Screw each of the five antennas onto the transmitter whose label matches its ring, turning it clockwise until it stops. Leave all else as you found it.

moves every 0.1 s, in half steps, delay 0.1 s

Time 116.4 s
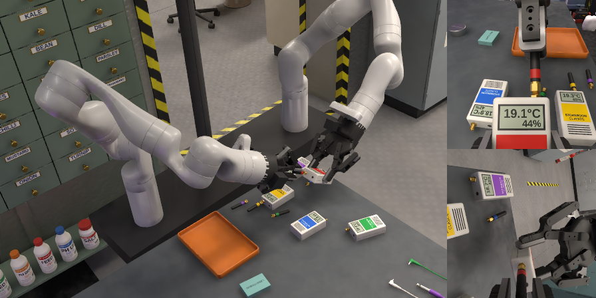C536 R524711499562558553550419531019e407631480 L541723509437557447435500576044e605636618

R500500500460462466500
R500502500460462464500e479530469
R500500500458460464500e478534467
R500500500458460464500
R500500502456460464500
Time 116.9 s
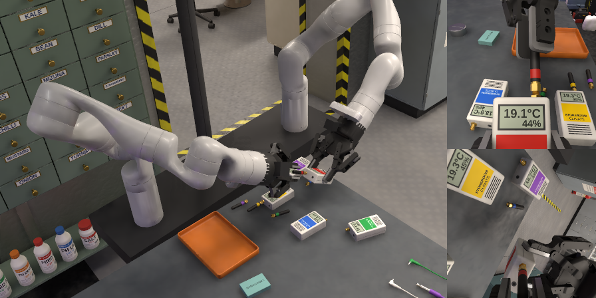C536 R524711499562558553502431573019e402640472 L541723509437557447435500576044e605636618

R500500500456460462500
R502498500456458462500
R500502498456458462500
R500500500456458462500
R498500500454458462500
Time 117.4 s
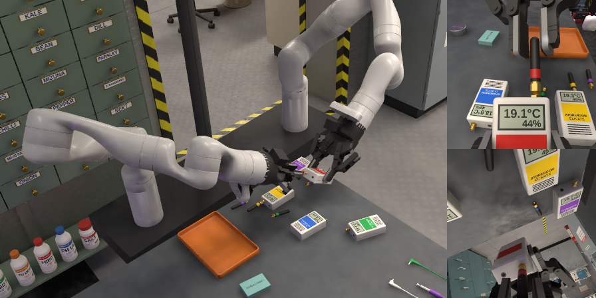C536 R524711499562558553451476584019e398649464 L541723509437557447435500576044e605636618

R500500502454456462500
R500500500454456462500
R502500500454458462500
R500500500454458462500
R500502502456458462500
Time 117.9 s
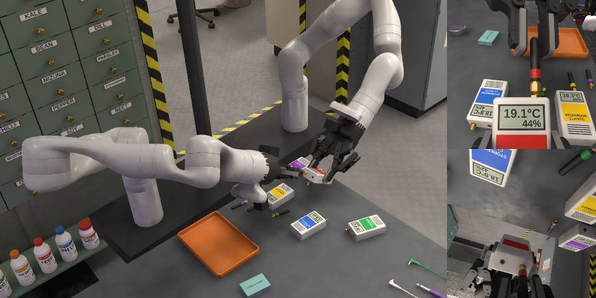C536 R524711499562558552423534554019e396661457 L541723509437557447435500576044e605636618

R500500502456458462500
R500500502456458462500
R500500500456458464500
R500500500456460464500
R502498500458460464500
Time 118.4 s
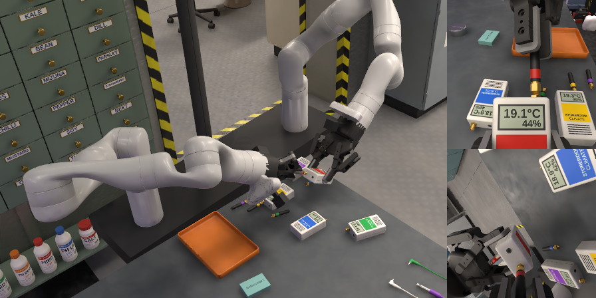C536 R524711499562558553432574499019e396674451 L541723509437557447435500576044e605636618

R500500500458460466500
R502500500463464470500
R500500500469472475500
R500502500483486487500
R498500502496496496500
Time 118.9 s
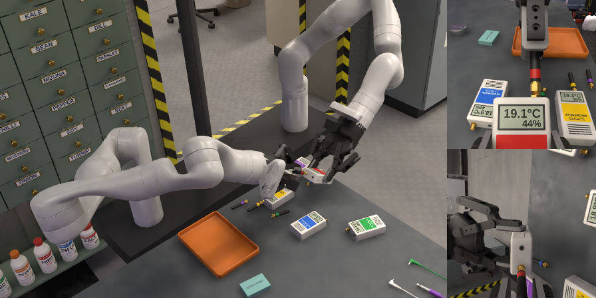C536 R524711499562558553459581459019e399683447 L541723509437557447435500576044e605636618

hold
R500500500500500500481
hold
hold
hold
hold
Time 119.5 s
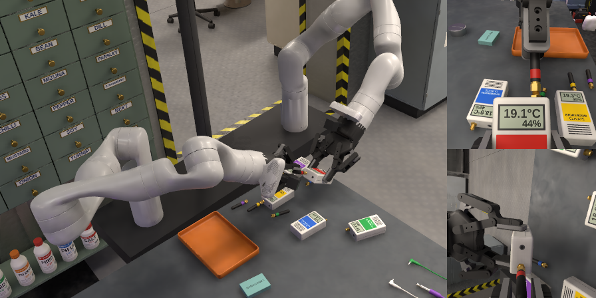C536 R524711499562558553459581458008e399683447 L541723509437557447435500576044e605636618

hold
R500500500504504504500
R500500500517514513500
R500500500527526523500
R500500500535534530500
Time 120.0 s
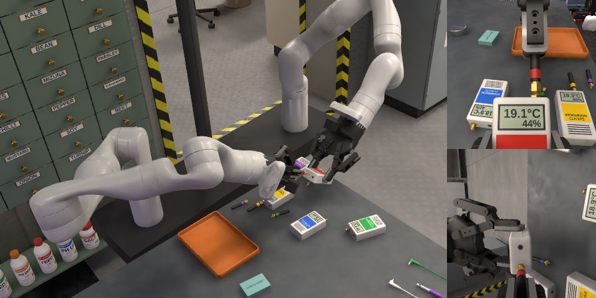C536 R524711499562558553448581473008e398680448 L541723509437557447435500576044e605636618

R500500500540538534500
R500500500540538536500
R500500500542540536500
R500500500544542538500
R500500500544542538500
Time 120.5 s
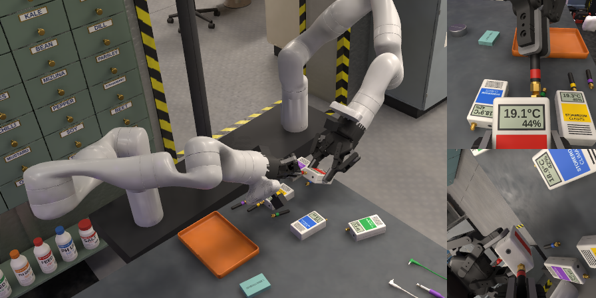C536 R524711499562558553423557528008e396668453 L541723509437557447435500576044e605636618

R500500500542542538500
R500500500544544538500
R500500500544542538500
R500500500544542540500
R500500500544544540500
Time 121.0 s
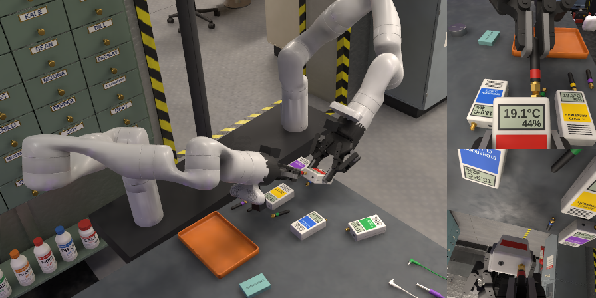C536 R524711499562558553432505573008e397655461 L541723509438557447435500576044e605636618

R500500500544544538500
R500500498546544538500
R500500500546542540500
R500500500544542540500e513464527
R500500500542542538500
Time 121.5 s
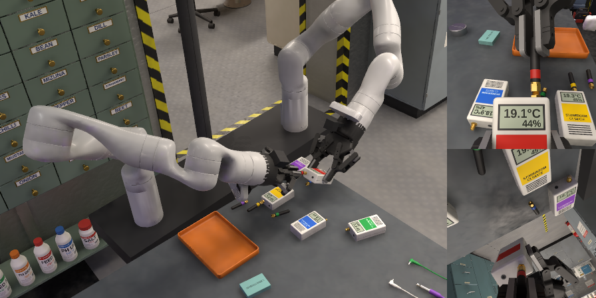C536 R524711499562558553476450583008e400644468 L541723509437557447435500576044e605636618

R500500500542542538500
R500500500542542538500
R500500500542540536500
R500500500542540536500
R500500500540538536500
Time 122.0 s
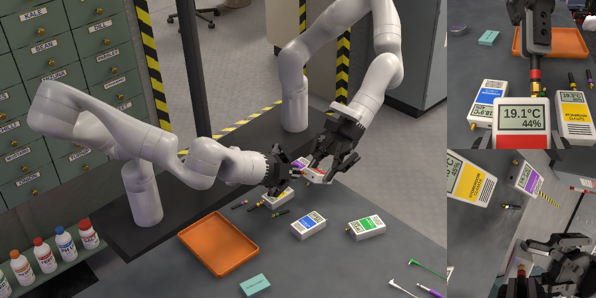C536 R524711499562557553523422558008e403637474 L541723509437557447435500576044e605636618

R500500500538538534500e526466535
R500500498540538534500
R500500498538536534500
R502500498536536534500
R500500500536536534500
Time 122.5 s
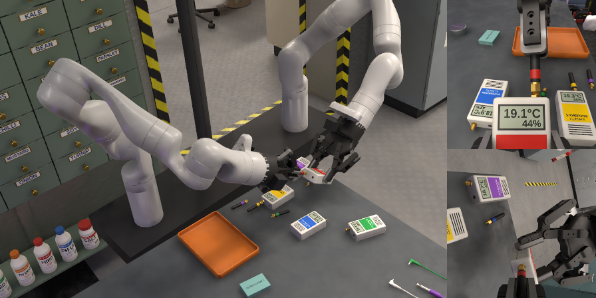C536 R524711499562558553563423510008e409630482 L541723509438557447435500576044e604636618

R500500500536536532500
R500500500535534530500
R500500500535534530500
R500500500536534532500
R500500500536534532500
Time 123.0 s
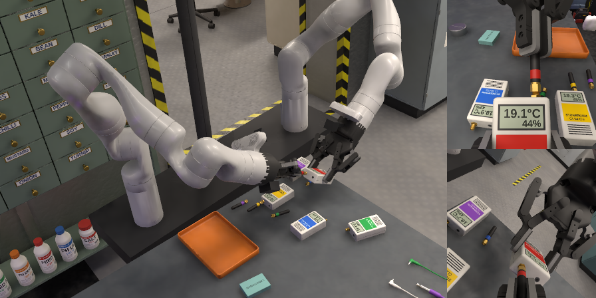C536 R524711499562558553579455458008e415624489 L541723509437557447435500576044e604636618

R500500500535534530500
R500500500535534530500e529484529
R500500498535534530500e544478540
R500500500536534532500e548480542
R500500500538536534500e546484540
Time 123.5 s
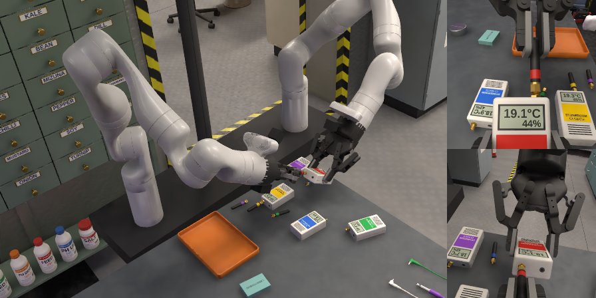C536 R524711499562558553566499425008e424620498 L541723509438558447435500576044e604636618

R500500500538536534500e544486538
R500500500536534532500e542490534
R500500500536534532500e540492532
R500500500536534532500e539494528
R500500498535534530500e537496526
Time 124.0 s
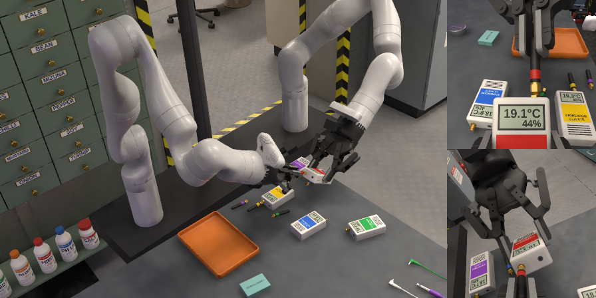C536 R524711499562558553530545416008e436618507 L541723509437557447435500576044e605636618

R500500498535534530500e537498526
R500500500535534530500e537500524
R500500500533532530500e535502524
R500500500535532530500e537502522
R500500498535534530500e539506522
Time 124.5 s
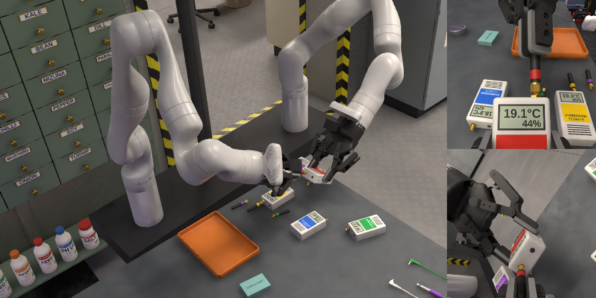C536 R524711499562558553487574434008e446618513 L541723509437557447436500576044e605636618

R500502498535534530500e539506522
R500500500535534530500e537508520
R500500500533532528500e527506513
R500500500529526525500e518506509
R498500500517514515500e512504503
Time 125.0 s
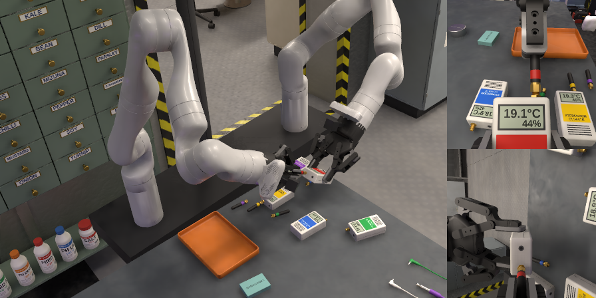C536 R524711499562558553450581469008e454619518 L541723509437557447436500576044e605636618

R498498498
R498498498500502500500
hold
hold
R498498498500500500516
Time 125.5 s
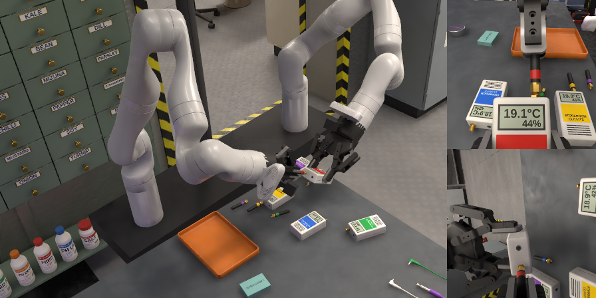C536 R524711499562558553448581472008e455619519 L541723509437557447436500577044e605637618

hold
hold
hold
hold
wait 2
R498498498 L500500502
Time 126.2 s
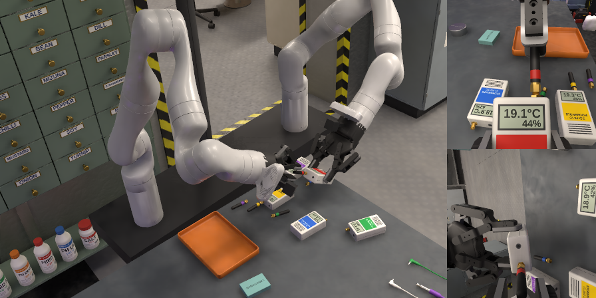C536 R524710499562558553448581472024e455619518 L541723509437557447435500576044e605636618

R494494494 L502502502
R485488489 L506504504
R479480483498498498500 L508508508
R479482483492490490500 L506512510504500494500
R487490489481480483500 L502514508511502485500
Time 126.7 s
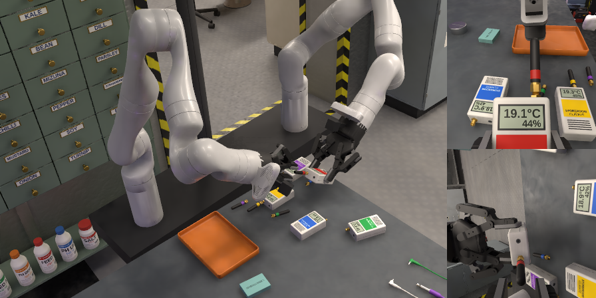C536 R520707496562558552450581470024e452619517 L543724511438558447435500576044e605636619

R494496496473474477500 L494516506521502477500
R498498498469472473500e469492487 L496518506525502469500
R498498498467470472500e455492480 L494518508526502465500
R498498500467468472500e457492480 L496520508528502463500
R496498498465468472500e457494482 L496522508528502463500
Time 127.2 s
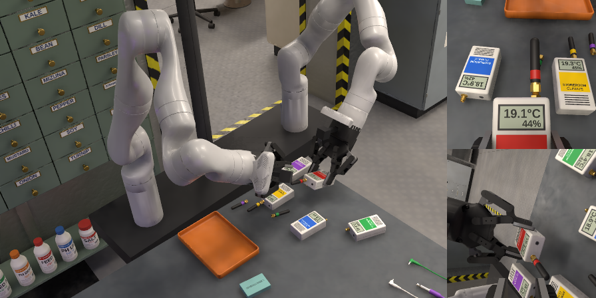C536 R519706495562558553477578442024e446618514 L542729513451578461437500578044e585626612

R498500496465468470500e459496480 L496522504525500469500
R498498500464466468500e459498480 L498524504517500475500
R498498500465466470500e457498478 L500530502511500485500
R498498498465468470500e455500478 L498530502
R498500498471474475500e467500484 L500528500
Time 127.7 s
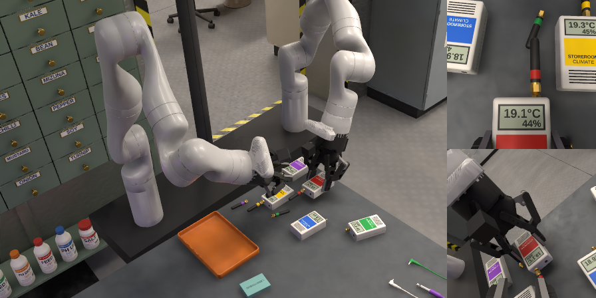C536 R518705494562557553525550417024e432617507 L541737514473594478437500578044e567625601

R498500498481484485500 L498522502
R500500500490492492500 L500512500
L500506500500502500520
hold
hold
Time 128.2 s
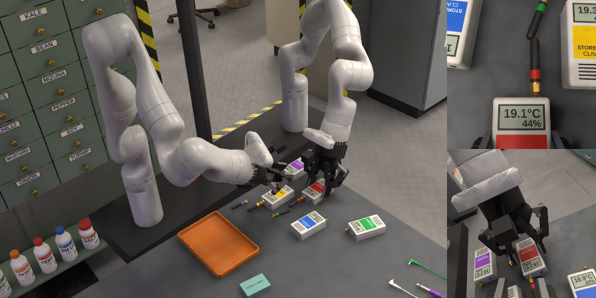C536 R518706494562558553539535415024e431617506 L541741514473594479438500578044e568626599

hold
hold
hold
hold
hold
R498498500496496498500 L504488504
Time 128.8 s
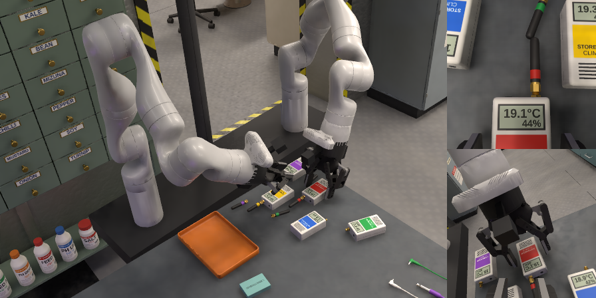C536 R518706494562558553539535415024e431617506 L541741514473594479438500578064e568626599

R492496498492492494500 L506474506
R484492499479482487500 L508458508
R476490497469474479500 L500456510
R472486499461466476500e464492510 L474468505500502500500
R466488498457462474500e448494502 L436486497500506500460
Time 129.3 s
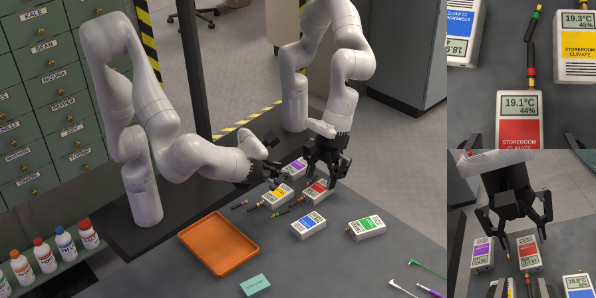C536 R514704494561560552556513418024e426615509 L542732516473594478438500578064e566623604

R466486496457460474500e446496501 L402496495500510500500
R466486498459460474500e446498501 L388496493500510500500
R466486498459460476500e446500499 L380496494500510500500
R466488496459458476500e446502497 L380494494500510500500
R468486498459456476500e446506495 L388494495500510500500
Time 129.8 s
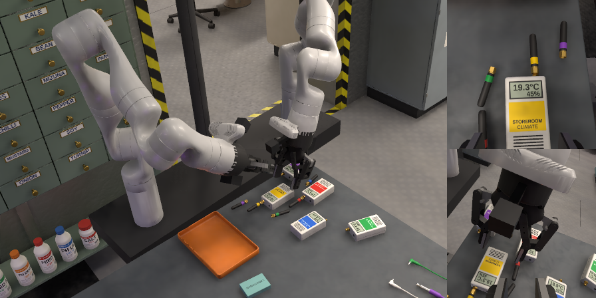C536 R504700493557566548580467450024e411615509 L513730514471594481445500584049e554624598

R466488496461456476500e441508491 L404496495500510500500
R466486498461456476500e439512487 L436498497
R466488498463456478500e435518481 L468500498498502500500
R468486500463456478500e435522477 L490498498
R468486498463456478500e447518484
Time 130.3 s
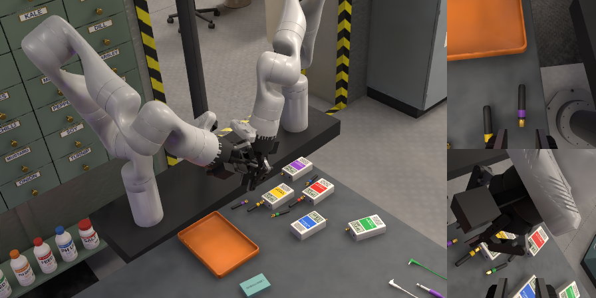C536 R495696492553572545579439504024e393618506 L495730513470594483450500587024e547626595

R468486498465454480500e464512494 L500498500
R468486498465452480500e470510497
R468488498465452480500e468510498
R468488500465452482500e468512498
R468488498465452482500
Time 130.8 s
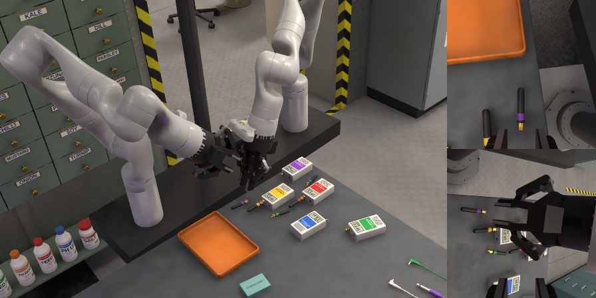C536 R486693491550576542555435553024e385621506 L494729513470594482450500587024e547625595

R470488497469454483500
R478490499477466487500e484506501
R486494501488480493500e494500506
R494498502494490498500
hold
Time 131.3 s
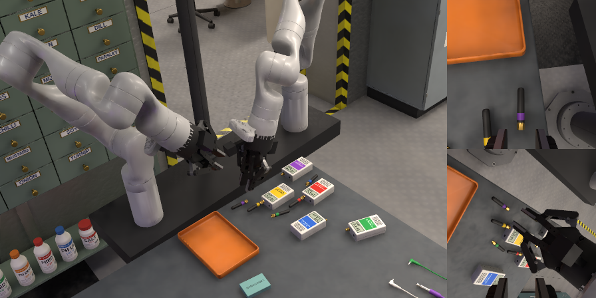C536 R479690491546580539521447583024e379623506 L494729513470594482450500587024e547625595

hold
hold
R500500500498494496500 L500504498500502500500
R500500500494486492500 L498510496
R500500498485474487500 L494524494
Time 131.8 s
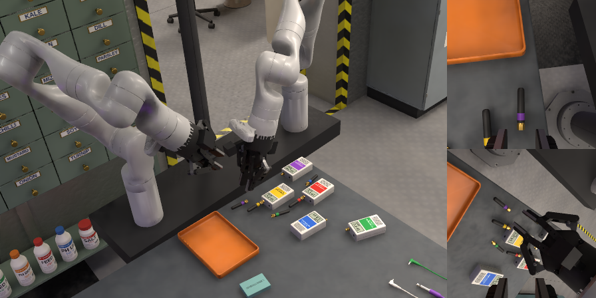C536 R479690491546580539518448584024e379623506 L494730513470594482451500587024e547626594

R502500500477460481500 L488534495
R500500500473456477500 L486542493
R500500500473456477500 L488542493
R500500500479464483500 L490530496
R500500500487476489500 L492518498
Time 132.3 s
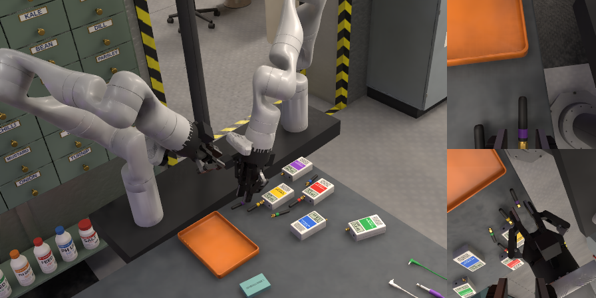C536 R479690491547580539475470592024e373631496 L491740511470594483451500587024e546630588

R500500500494488494500 L498504496
hold
hold
L500500500500500500476
R500500500
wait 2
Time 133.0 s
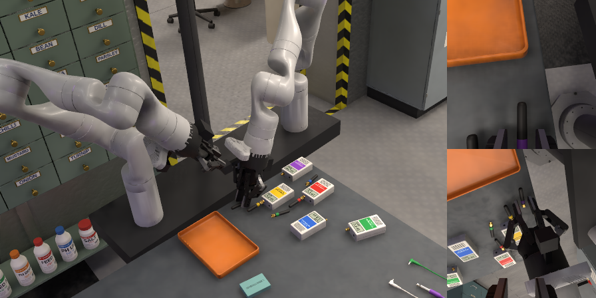C536 R479690491546579539467474591024e372632495 L491741511470594483451500587024e545630588

hold
hold
hold
hold
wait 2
R502502502498496498500 L500488500
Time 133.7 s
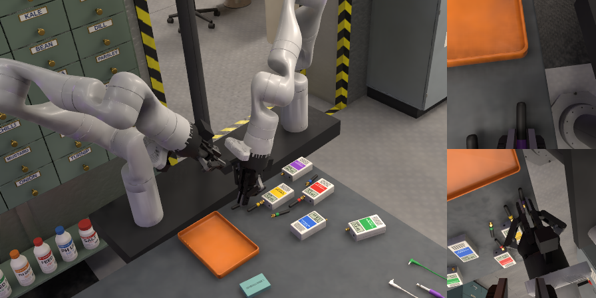C536 R479690491546579539467474591024e372632495 L491741511470594483451500587008e545630588

R506504506496490494500 L500476500
R517508515489478484500 L502458500498498502500
R525512521483464477500 L510452506498498506500
R531514527477456471500 L533450516491494514500
R531516527476456467500 L551458526483492523500
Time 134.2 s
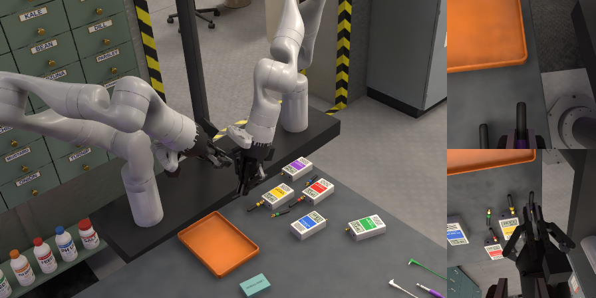C536 R484693495549577542442493581024e371639486 L494731513466592479449501586008e550625595

R527512525481462471500 L555462527481490525500
R519510517483472479500 L551466526483492525500
R519508517485476481500 L549470528485492525500
R519508515487476481500 L551470524485492523500e573492563
R517510513485476483500 L547470524485494523500e577500556
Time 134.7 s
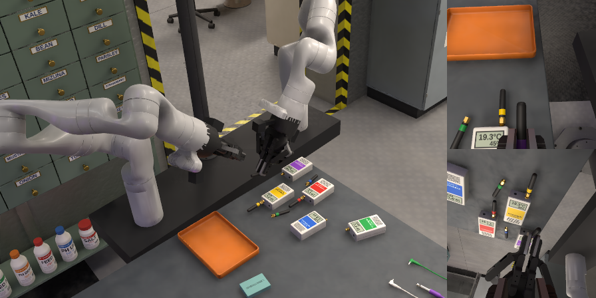C536 R491696500553572545422521559024e371649476 L508721520450577461441503581008e570619615

R519508515485476481500 L547470524485494525500e585510554
R519510515485476481500 L549472524485494525500e595520554
R521512517481472477500 L545474522487494523500
R529512527477464469500 L541476520489496521500
R531516529472460463500 L527482513491498516500
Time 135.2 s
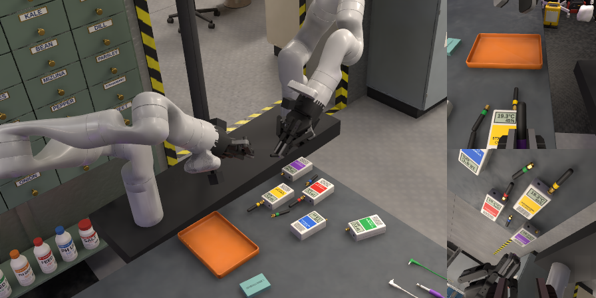C536 R497699506556568547417547530024e375659466 L520713526439560448436501577008e592623630

R533518528470458461500 L514490503
R533516528468458461500
R533516528468460461500
R533516528470464461500
R529516525472466463500
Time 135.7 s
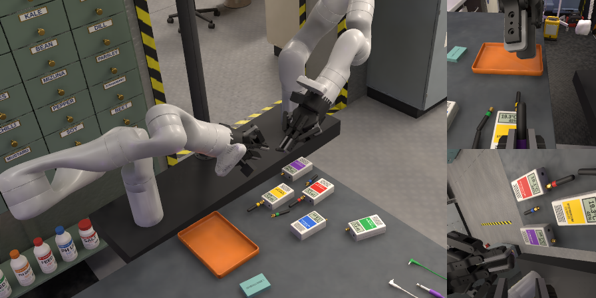C536 R505703513560562551436575485024e382672455 L522712527437556447436500576008e596625632

R523512519477474471500
R515506513485484483500
R506504508492492490500
hold
R500500500
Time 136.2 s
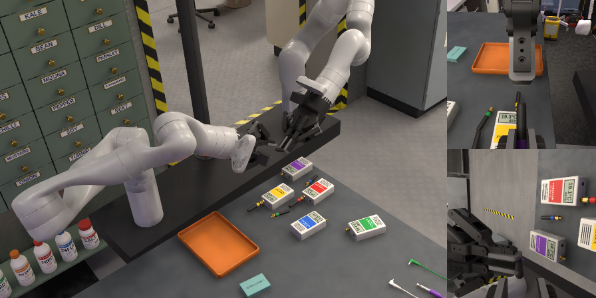C536 R510705517563557553456582463024e389682449 L522712527437556447436500576008e596625632

hold
hold
R504502502
R508504506
R515512513502500498500
R521518517
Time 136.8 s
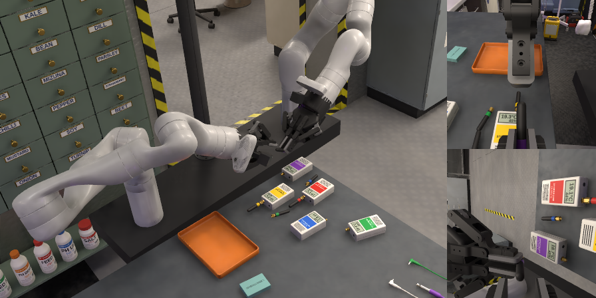C536 R511706518563557553456582463024e391682449 L522712527437557447436500576008e596625632

R523518517
R517514515
R510508508
R504504502
hold
